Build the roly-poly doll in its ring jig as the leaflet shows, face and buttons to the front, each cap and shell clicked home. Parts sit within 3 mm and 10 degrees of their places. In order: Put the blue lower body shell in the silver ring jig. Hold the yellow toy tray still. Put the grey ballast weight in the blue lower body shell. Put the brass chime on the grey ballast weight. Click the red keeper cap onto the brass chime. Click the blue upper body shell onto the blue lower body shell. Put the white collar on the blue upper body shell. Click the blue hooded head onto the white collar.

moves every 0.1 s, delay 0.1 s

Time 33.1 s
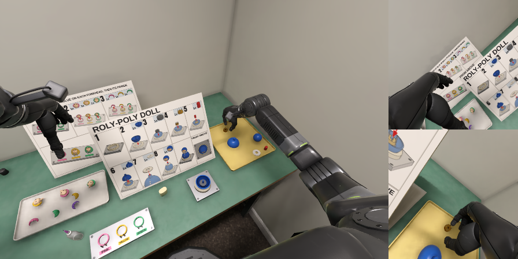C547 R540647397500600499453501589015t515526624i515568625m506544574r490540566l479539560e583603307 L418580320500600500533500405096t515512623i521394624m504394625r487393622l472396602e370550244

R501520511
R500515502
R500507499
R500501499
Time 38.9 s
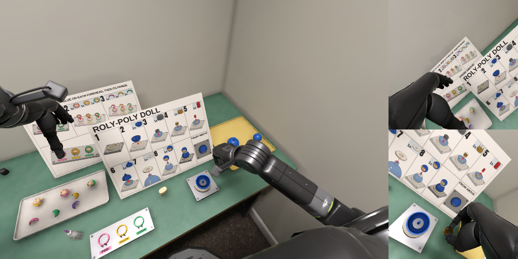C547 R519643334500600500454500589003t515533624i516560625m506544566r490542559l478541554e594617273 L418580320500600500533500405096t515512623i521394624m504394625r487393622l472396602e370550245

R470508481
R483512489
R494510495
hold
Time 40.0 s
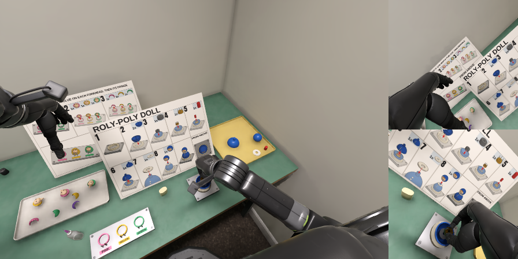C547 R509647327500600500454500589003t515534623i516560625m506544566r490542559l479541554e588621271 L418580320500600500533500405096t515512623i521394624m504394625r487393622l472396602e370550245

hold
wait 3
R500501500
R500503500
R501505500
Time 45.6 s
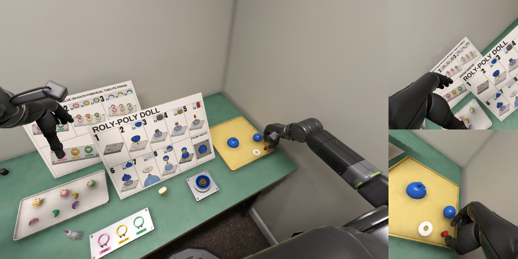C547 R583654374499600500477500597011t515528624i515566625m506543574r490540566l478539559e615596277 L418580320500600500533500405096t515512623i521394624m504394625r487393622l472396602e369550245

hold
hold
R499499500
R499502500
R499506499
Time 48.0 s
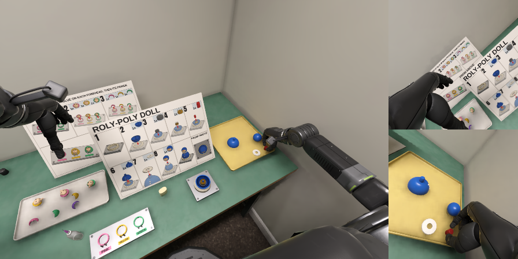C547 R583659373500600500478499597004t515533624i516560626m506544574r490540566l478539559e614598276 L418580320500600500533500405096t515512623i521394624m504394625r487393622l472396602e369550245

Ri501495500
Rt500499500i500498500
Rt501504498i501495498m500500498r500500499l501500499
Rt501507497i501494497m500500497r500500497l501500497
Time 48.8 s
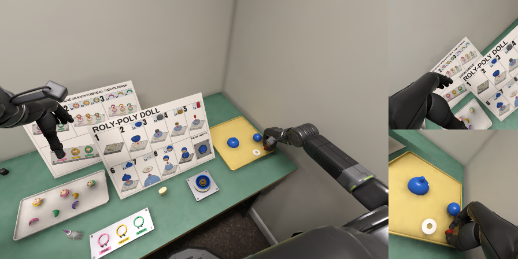C547 R583658373500600501478499597002t515534624i516557626m507544570r491540562l479539556e614598276 L418580320500600500533500405096t515512623i521394624m504394625r487393622l472396602e369550245

Rm500500497r500500497l500501498
R499497500
R499488500m500500497r499501498l500501498
R498476499500498500500
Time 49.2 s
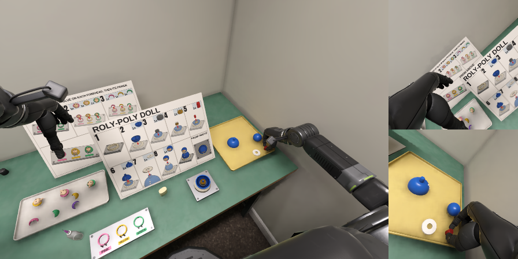C547 R583657373500600500478500597002t515534624i516557626m507544567r490540559l479540554e614598276 L418580320500600500533500405096t515512623i521394624m504394625r487393622l472396602e369550245

R491464494500493500500
R482459488500488500500m500501499r500501499l500501499
R467469480500486500500
R456485473499486500500
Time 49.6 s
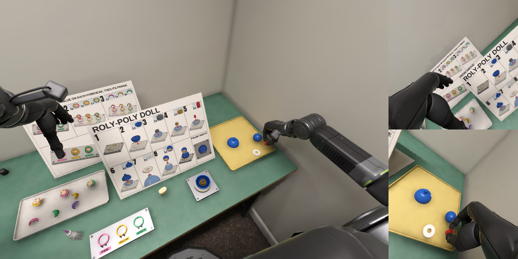C547 R576644369500600501465499594002t515534624i516557626m507545565r490541558l478541552e619590276 L418580320500600500533500405096t515512623i521394624m504394625r487393622l472396602e369550245

R450495470499486500500
R449497469500487500500
R448498469500487500500
R448499469500487500500
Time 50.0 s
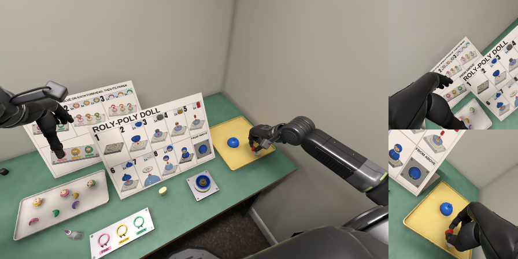C547 R557643357500600500448500586002t515534624i516557626m507545565r490541558l478542552e618593275 L418580320500600500533500405096t515512623i521394624m504394625r487393622l472396602e369550245

R449498470500486501500
R449498469499486501500
R449498469499487500500
R449498469500487500500
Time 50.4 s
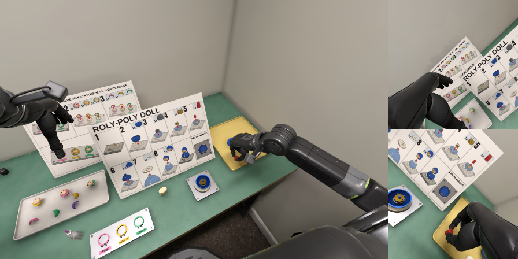C547 R537642345500600500434500575002t515534624i516557626m507545565r490541558l478542552e613599277 L418580320500600500533500405096t515512623i521394624m504394625r487393622l472396602e369550245

R449498470500487500500
R449498470500487500500
R451500471500487501500
R456503473500488501500
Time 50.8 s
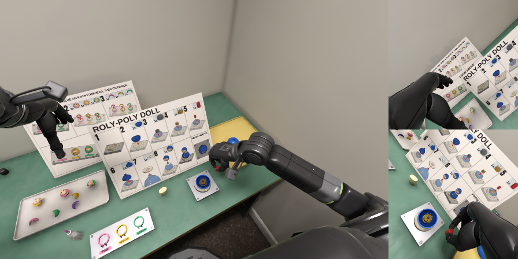C547 R519642334501600500423500564002t515534624i516557626m507545565r490541558l478542552e606605280 L418580320500600500533500405096t515512623i521394624m504394625r487393622l472396602e370550245

R468508480500491500500
R482512488500493500500
R493509495
hold
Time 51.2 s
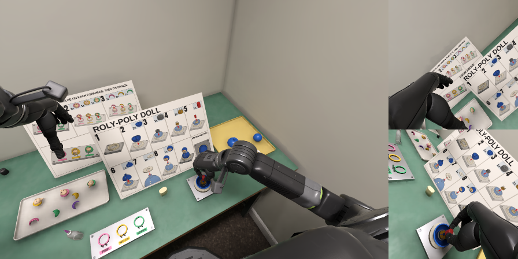C547 R508646327501600500416500554002t515534624i516557626m507545565r490541558l478542552e598611282 L418580320500600500533500405096t515512623i521394624m504394625r487393622l472396602e370550245

hold
R501500500
hold
R501500501
R501500501
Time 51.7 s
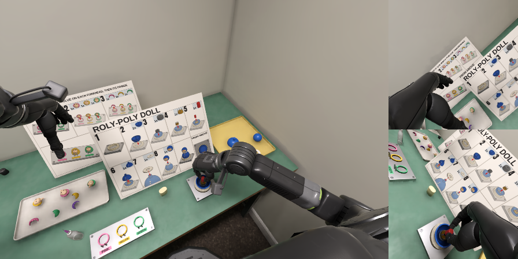C547 R508646327500600500415500553002t515534624i516557626m507545565r490541558l478542552e598612281 L418580320500600500533500405096t515512623i521394624m504394625r487393622l472396602e370550245

R502501502
R501503501
R501504500
R500505499
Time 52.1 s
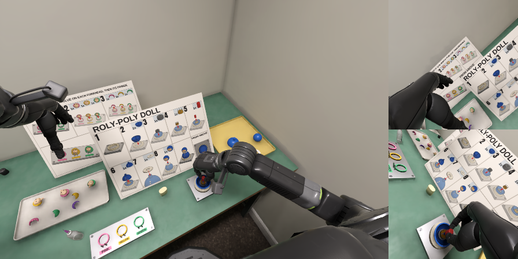C547 R508647328500600500415500553002t515534624i516557626m507545565r490541558l478542552e598612281 L418580320500600500533500405096t515512623i521394624m504394625r487393622l472396602e370550245

R500504499
R500504499
R500504500
R500505500
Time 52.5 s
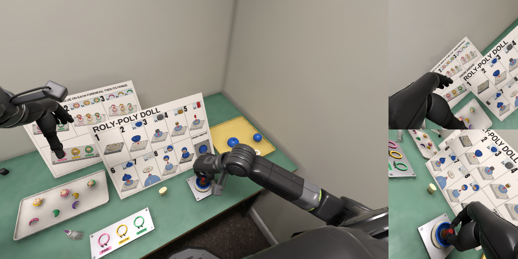C547 R508649328500600500415500553002t515534624i516557626m507545565r490541558l478542552e598612280 L418580320500600500533500405096t515512623i521394624m504394625r487393622l472396602e370550245

R500504500
R500499500
hold
R501499500
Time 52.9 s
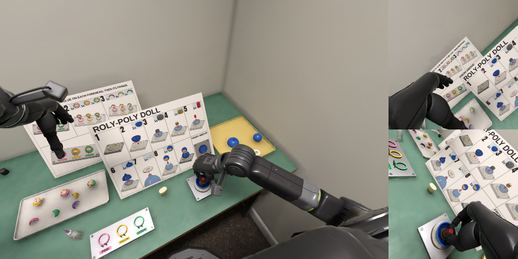C547 R508649328500600500415500553002t515534624i516557626m507545565r490541558l478542552e598612281 L418580320500600500533500405096t515512623i521394624m504394625r487393622l472396602e370550245

hold
hold
hold
R500503499
R500506499t501512496i502488495r500501500
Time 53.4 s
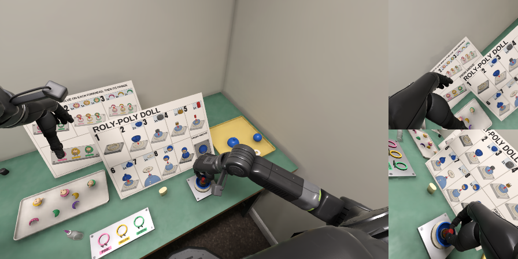C547 R508649328500600500415500553002t515534624i516557626m507545565r490541558l478542552e598612280 L418580320500600500533500405096t515512623i521394624m504394625r487393622l472396602e370550245

R501508499t502519493i503481492
R501510499t503521492i504480491m500500499r500501499
Rl500500499
R501509500t502520492i504480491m500500498
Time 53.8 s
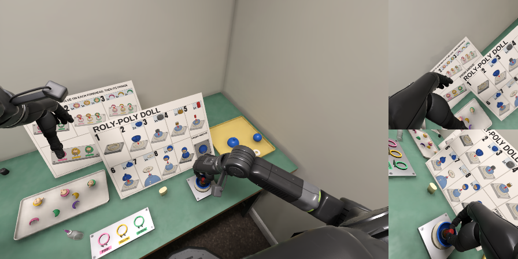C547 R508650328499600501415499553001t515534624i516556625m507545565r490542557l478542552e598612280 L418580321500600500533500405096t515512623i521394624m504394625r487393622l472396602e370550245

Rr500501499
hold
hold
R502505500
R502502500
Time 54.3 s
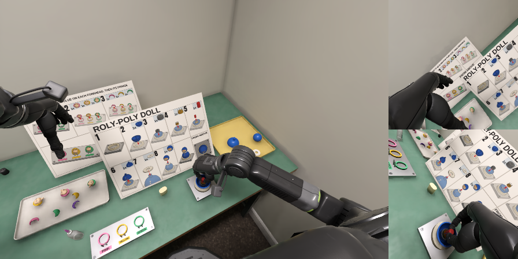C547 R508650328499600501415499553001t515534623i516555625m507545563r490543556l478542551e598612280 L418580321500600500533500405096t515512623i521394624m504394625r487393622l472396602e370550245

R501499500
R501496500
hold
hold
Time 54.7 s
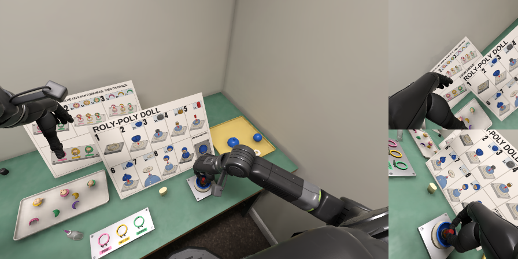C547 R508650328500600500415500553002t515534624i516555625m507545563r490543556l478542551e598612280 L418580320500600500533500405096t515512623i521394624m504394625r487393622l472396602e370550245

R500498499
hold
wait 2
R500499500
R499499500
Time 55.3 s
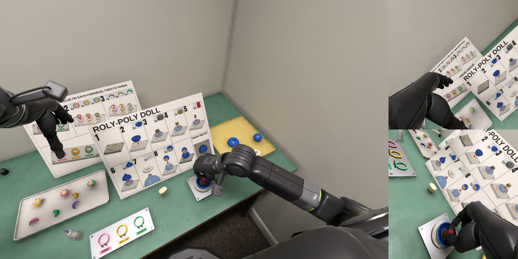C547 R508649328500600500415500553001t515534624i516555625m507545563r490543556l478542551e598612280 L418580320500600500533500405096t515512623i521394624m504394625r487393622l472396602e370550245

R499500500
R500501500
hold
hold
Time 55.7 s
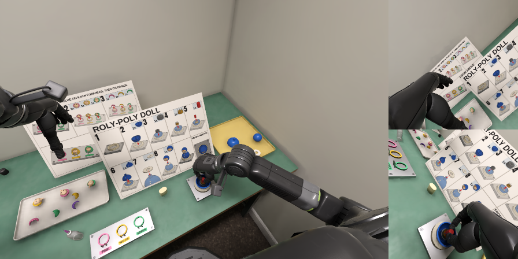C547 R508650328500600500415500553001t515534624i516555625m507545563r490543556l478542551e598612280 L418580320500600500533500405096t515512623i521394624m504394625r487393622l472396602e370550245

hold
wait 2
R501500500
hold
hold
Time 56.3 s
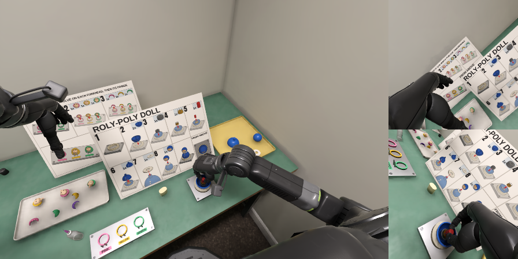C547 R508650328500600500415500553001t515534624i516555625m507545563r490543556l478542551e598612280 L418580320500600500533500405096t515512623i521394624m504394625r487393622l472396602e370550245

hold
Rt502511497i502490496
R500500499t500499500i500499500
Ri500501500
R500498499t500499500i500501500
R501493500t500499500i500502500
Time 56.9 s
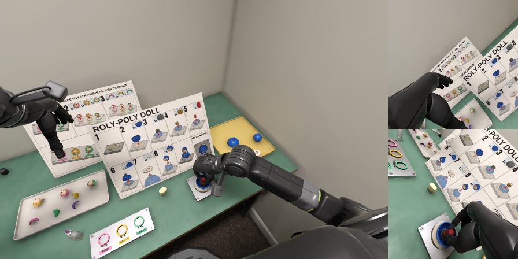C547 R508650328500600500415500553005t515532624i517558625m507545563r490543556l478542551e598612280 L418580320500600500533500405096t515512623i521394624m504394625r487393622l472396602e370550245

R501488500t500498500i499502500
R500486500t500495500i499507500m500499504r500498503l501498502
R500487500t500497500r500497504l501497503
R500491500i499505500m500499508r500498507l501498505
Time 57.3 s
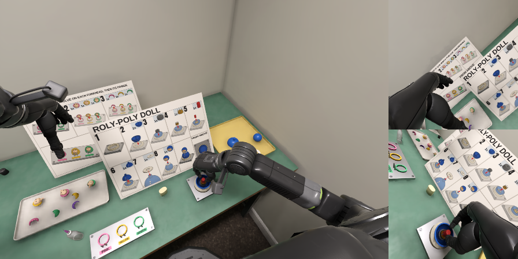C547 R508645328500600500415500553011t515528624i516563625m507544566r490541559l479540553e598611282 L418580320500600500533500405096t515512623i521394624m504394625r487393622l472396602e370550245

Rm500500505
Rm499501504r500500504l500500503
Rm499500502
Rm500500503r500500502l500500502
Rt500499501i500502501m500499503
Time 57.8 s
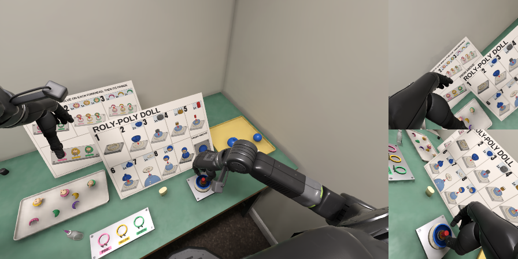C547 R508645328500600500415500553012t515528624i515566625m506544572r490540565l479539558e598611282 L418580320500600500533500405096t515512623i521394624m504394625r487393622l472396602e370550245

Rt500490502i500512502m500500512
Rt500477502i504526502m498514535
Rt500467500i506529500m497543548
Rt501470497i506525497m500558537l500500501
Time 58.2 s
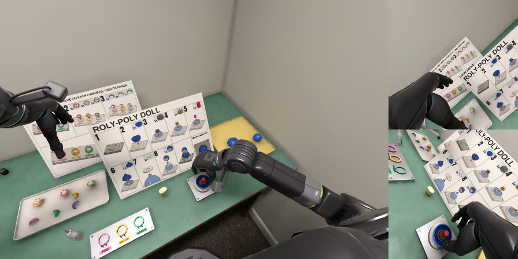C547 R508645328500600500415500553040t514512626i517585628m505549599r490540566l479539559e598611282 L418580320500600500533500405096t515512623i521394624m504394625r487393622l472396602e370550245

Ri505515496m502543515
Rm503525502
hold
hold
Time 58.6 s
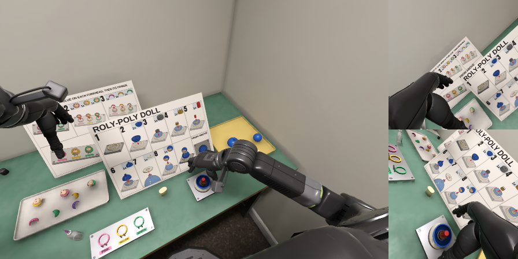C547 R508645328500600500415500553096t515488623i523601626m507605626r490540566l478539559e598611282 L418580320500600500533500405096t515512623i521394624m504394625r487393622l472396602e370550245

hold
R506493505500498500500t500509502i501498500m500496500
R513489511500497500500t500515502i501493500m500490500
R525491521500494500500t500515501i501492499m500489499
R534497528499492500500t500511500m500489500
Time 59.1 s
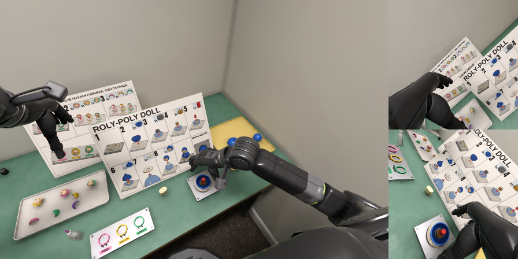C547 R512642331500600500414500551083t516499625i524595627m507599626r490540566l478539559e602606285 L418580320500600500533500405096t515512623i521394624m504394625r487393622l472396602e370550245

R540500533499490500500t499502499i500493499m500490500
R541501535500489500500t499503500i500495500m500495500
R540502536500489500500t500501500i500499500m499500500
R538502537500490500500t500509500i500498500m500498500l500500499e505487509
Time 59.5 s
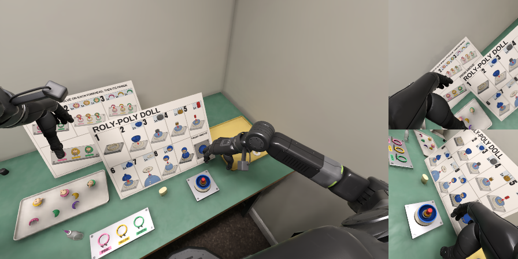C547 R527642344500600500408501538067t515506624i524587625m507588625r490540566l478539559e610596288 L418580320500600500533500405096t515512623i521394624m504394625r487393622l472396602e369550245

R536502539500490500500t500501500l501500500e497494512
R532502541500489500500t500506500i500495500m500495499
R527502545500487500500t500497500i500499500m500499500l500500501
R522503548501486500500i500501500
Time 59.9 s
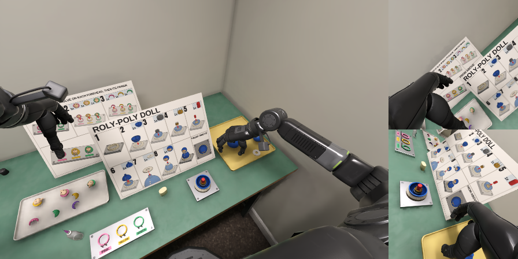C547 R540644360500600499403500525059t515511625i524585625m506585625r490540566l479539559e606594295 L418580320500600500533500405096t515512623i521394624m504394625r487393622l472396602e369550245

R516504548501487500500
R512506544501489499500
R507510531500491499500
R504513517500494499500
